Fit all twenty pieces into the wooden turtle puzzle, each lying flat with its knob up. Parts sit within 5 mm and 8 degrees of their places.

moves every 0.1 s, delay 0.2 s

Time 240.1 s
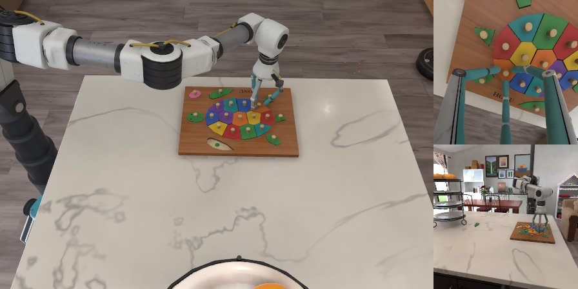C553 R538739482495600501400495507035t500476699i520512699m479512699e464650430

R489484461500513500500i502501500
R484486441500520500500
R480489426500525500500
R477493417500529499500
R476495413499530499500e471475444
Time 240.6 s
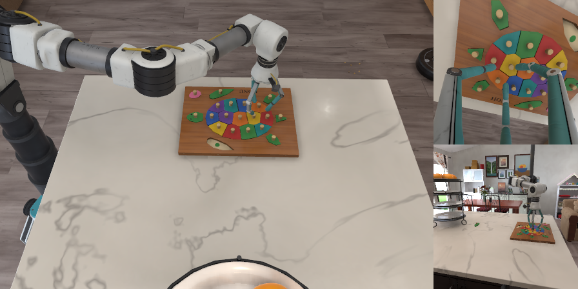C553 R535733469496600502403496523049t500469699i527516699m473516700e462645419

R476497412499530500500
R476498412500530500500
R476499412500531500500
R476499411499531500500
R476498411499531500500
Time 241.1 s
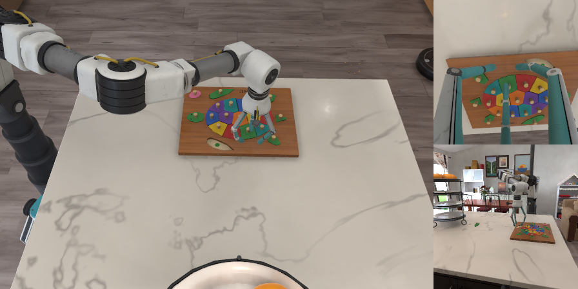C553 R527732434498600502420497560049t500469699i527516699m473516700e449633395

R476498412499531500500
R477498412499530500500
R477498412499530500500e475497478
R477499412499530500500e478500481
R476499413499531500500
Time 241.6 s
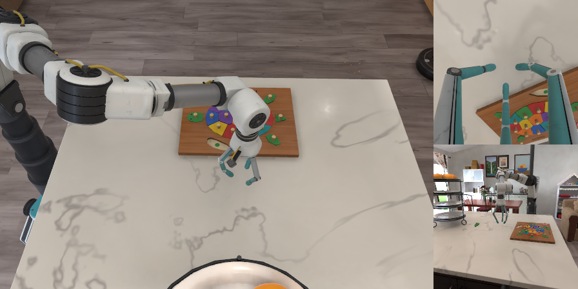C553 R519732398499600502452498588049t500469699i527516699m473516700e435625381

R476499413499531500500
R477499414499531500500
R478502415498530501500
R479505418498529501500
R481510431498525501500
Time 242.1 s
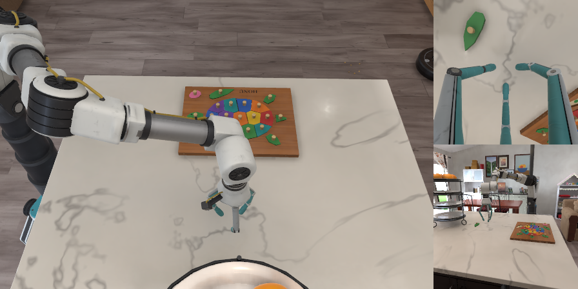C553 R511732363500600502493498600049t500469699i527516699m473516700e424623372

R484513445499520500500
R489513465499513500500
R494511481
R497506493
hold
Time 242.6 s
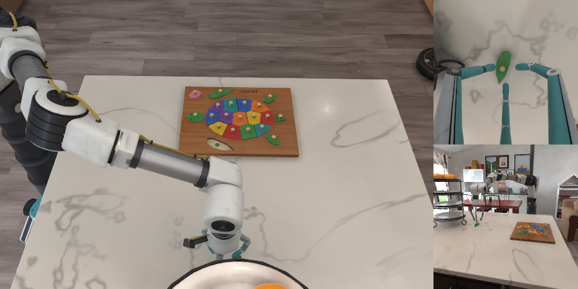C553 R505737338500600501523499597049t500469699i527516699m473516700e423630370

hold
R498499501
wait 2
R499505503t500505500i496497500m505497500
R500510503t500511500i491495500m510494500
R500513503499500499500t500512500i490494500m510494500
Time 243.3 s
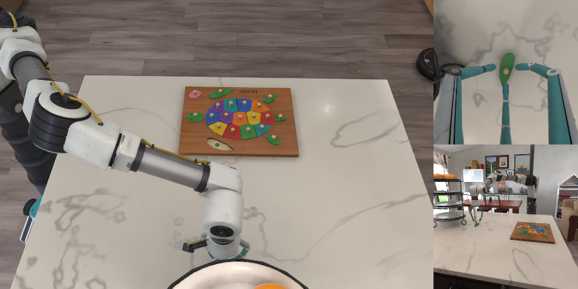C553 R505738336500600500524500597049t500469699i527516699m473516700e423632370

R500512502t500512500i490494500m511494500
Rt500511500i490494500m509495500
R499503502t500505500i496498500m505497500
Rt500504500i496498500m503498500
Rt500504499i495497498m506497498
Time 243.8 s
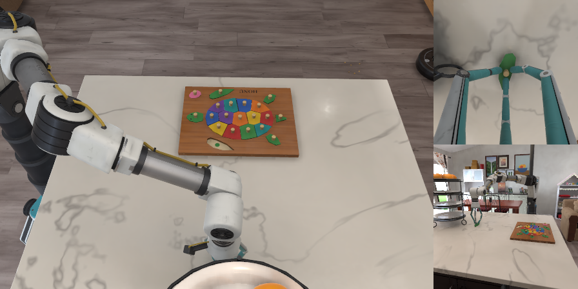C553 R505743336500600500524500597017t500486699i514508699m488507700e424634370

Rt500511496i486492495m514492494
R498498503t500517493i478488490m522487489
R498490503t500514494i481489491m519489491
R498481504500501500500t500510496i485491493m515491493
R498470511500502501500t500508498i487492495m513493495
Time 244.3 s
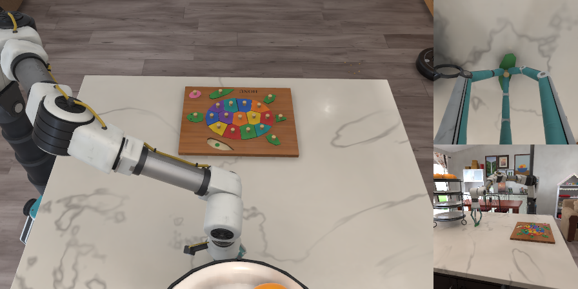C553 R505743337500600500524500597008t500491698i510506699m491505699e424634370

R498464522500503501500t500509497i486492494m514492494e501477505
R498468540500505501500t500511496i484492493m516491493
R497476557500508501500i485492494m515492494
R497486571500510501500
R497493579500511501500
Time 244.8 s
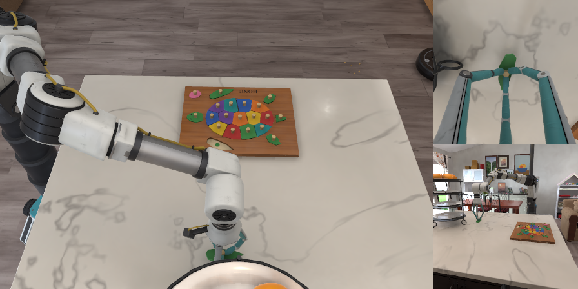C553 R505733344500600499528501596008t500490698i510506699m491505699e422626370

R497497583501511501500
R497499585501512501500
R496499585501512502500
R496499585501512502500
R496500585501512502500
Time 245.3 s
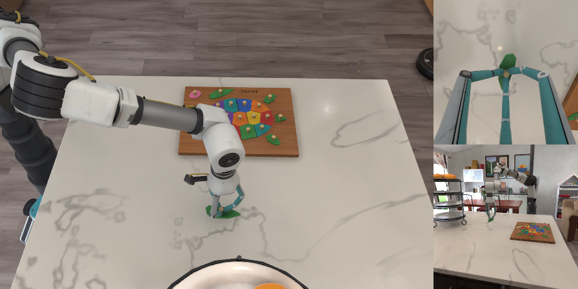C553 R504730372498600499541501591008t500490698i510506699m491505699e422613374

R497500586501512501500
R497499585501512501500
R497500585501511501500
R497502583501511501500
R497506579501511501500
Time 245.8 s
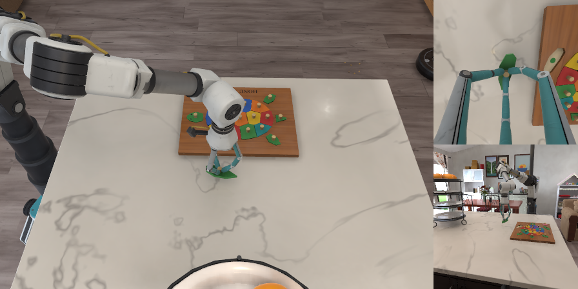C553 R503731409496600500557502582008t500490698i510506699m491505699e429608382

R497511568501510501500
R497514555501508501500
R497514536t500508498i483492493m517494494
R498511521501503500500
R498507509t500506498m517496494
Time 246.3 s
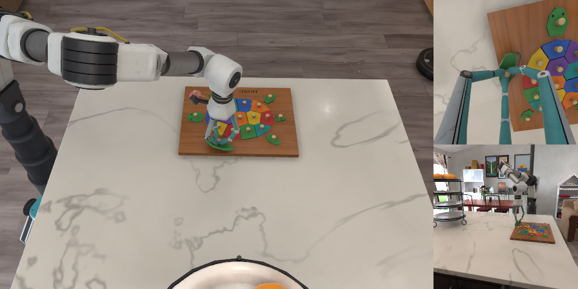C553 R502735437495600501567503574007t500492697i511505699m490503699e439611391

Ri484493494m517497494
Rt500505498i485494494m516498494
Rt500504499i486495495m515498495
Ri485495494m515498495
Ri483494494
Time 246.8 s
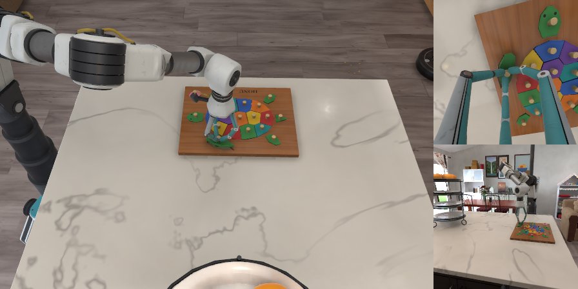C553 R502737441495600502568502573007t500492698i512506699m491505699e442614393

Rt500503499i484495494m514498495
Ri485496495
R498498499t500502499i486496495
R498498498i485496494
Rt500501500i484495494
Rt500502499i482495493m515498495
Rt500504499i481494493m516497494
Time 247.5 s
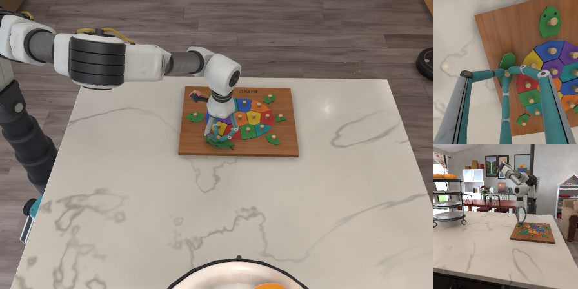C553 R502737440495600502568502573008t500492698i512506699m491505699e442613392

Rt500504499
Ri480494492m517497494
R498499500500502500500t500503499
R497499499501505498500t500502499i483496494m516498494
R496500498502508497500i484497494m515499495
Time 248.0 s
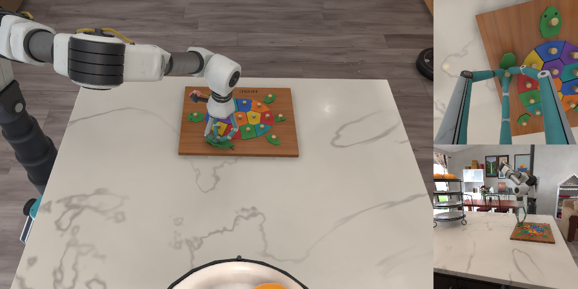C553 R501737440495600502568502573008t500492698i512506699m491505699e442613392

R496499496503509496500t500501500m515498495
R497500496503508497500i480495492m516497494
R498501498t500503499i479494492m517497494
R498503499t500503499i480495493
R499503500t500502499i483497494m516497494
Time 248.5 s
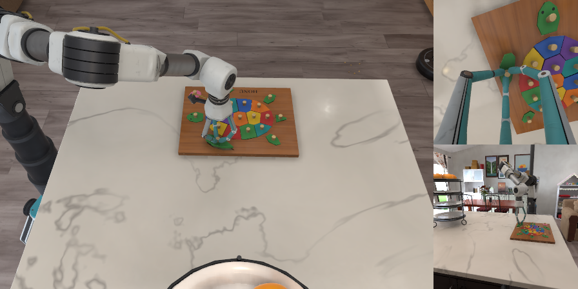C553 R501737439498600505574498567008t500492698i512506699m491505699e440611391

R500503500i482497494
R502502499i481496493
R503501498499500499500i480495493m517497494
R502501499i479494492
R500501500499500498500m518497494
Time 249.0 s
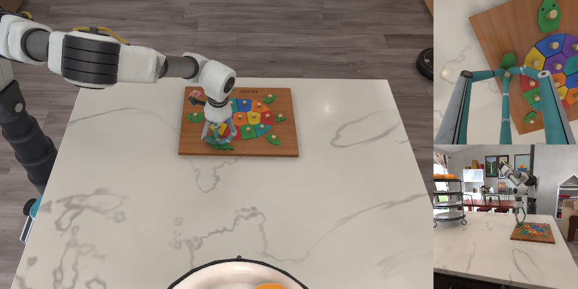C553 R501739439499600506576497565008t500492698i511506699m491505699e440612391

R499502501499500497500i478494492
R498503501498500496500i478495492
R497504501498500496500i479495492m518497493
R496504501t500504499i478495492m519496493
Rt500506498i475494490m521495491
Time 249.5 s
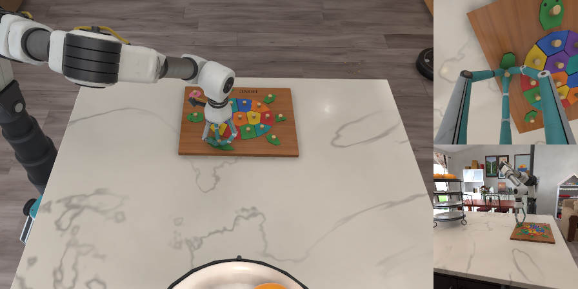C553 R502740439502600505576496565008t500491698i512506699m491505699e440611392

R498501500500500499500i474493489m522495491
Rt500507498i475494491m523495491
Ri474494490m525494490
hold
Rt500505498i478493491m520494492
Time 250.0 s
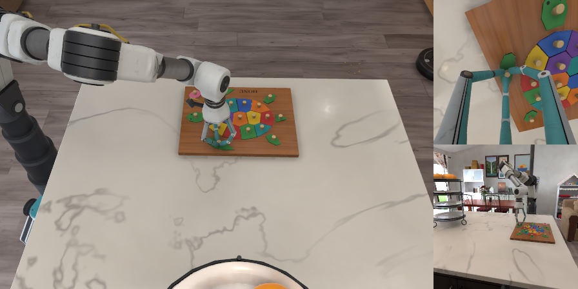C553 R502741439504600503576494565007t500493698i511506698m491505699e440610392

Rt500502499i491498497m509498497
R499500501t500499500i501500500m499500500
Rt500499500i501501500m499501500
R499499501t500498500i501501500m499501500
Rt500498500i501501500m499502500
R498497500t500495500i503502500m496503500
R498492500t500488501i508506500m491506500
R498484500t500483501i513508500m486508500
R493467499t500484501i511507500m487507500
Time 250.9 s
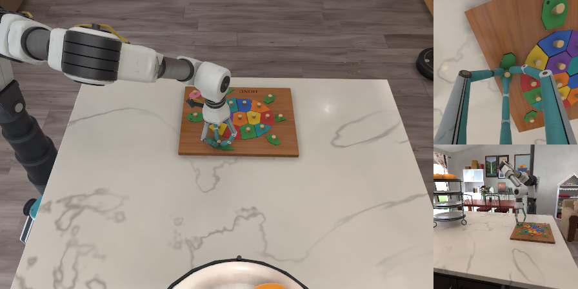C553 R502741439504600503576494565014t500489698i515508699m488507699e440610392

R486449497499500500500i506503501m492504501
R466438492498500501500
R443436487498500503500
R435452486498500504500
R441471487498500504500
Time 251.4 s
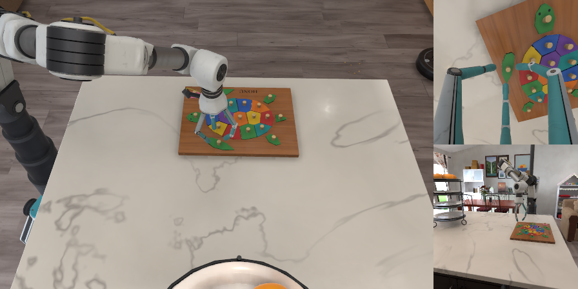C553 R498728438504600503576495565050t500469699i528516700m473516700e433603388

R459489491
R479497495
hold
hold
hold
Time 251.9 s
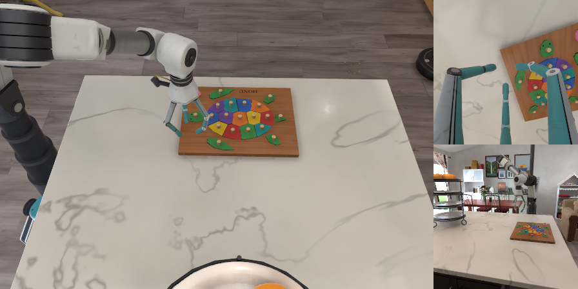C553 R478716433501600500576499565049t500469699i527515700m473516700e417592383

hold
hold
hold
R499499502
hold
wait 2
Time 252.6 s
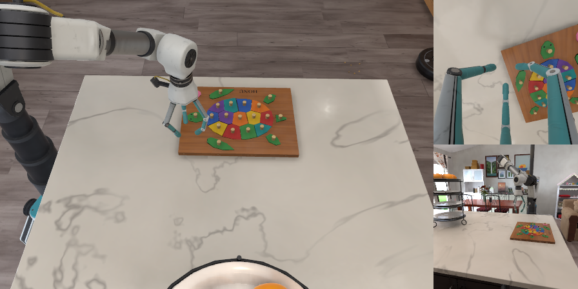C553 R478716433500600500576500565049t500469699i527515700m473516700e417592383

hold
hold
hold
hold
hold
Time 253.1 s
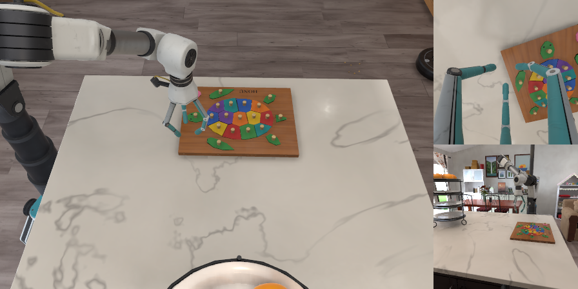C553 R478716433500600500576500565049t500469699i527515700m473516700e417592383

hold
hold
hold
hold
hold
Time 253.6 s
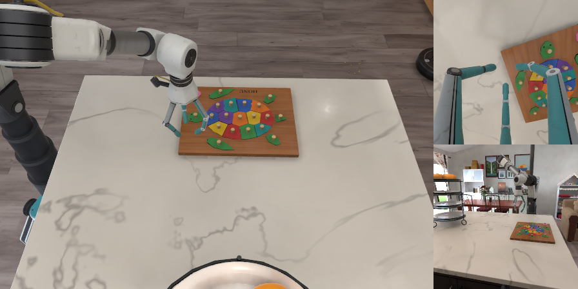C553 R478716433500600500576500565049t500469699i527515700m473516700e417592383

done
